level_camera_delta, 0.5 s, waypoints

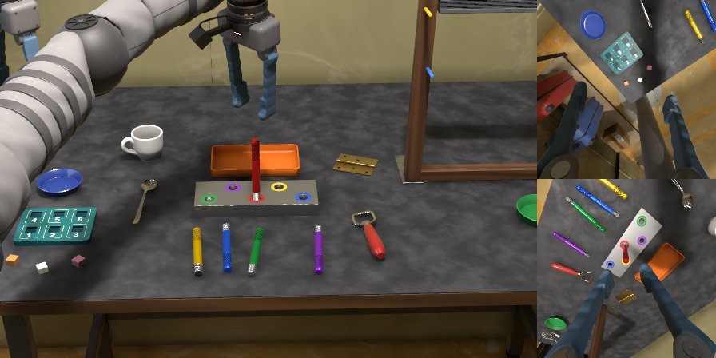R -29 687 1331, 4 100 9, -73 -3 68, 44. L -383 625 1241, 0 100 0, 69 0 -72, 124. Camera 905, 0 53 85, 100 1 0

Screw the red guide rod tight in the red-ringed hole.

done
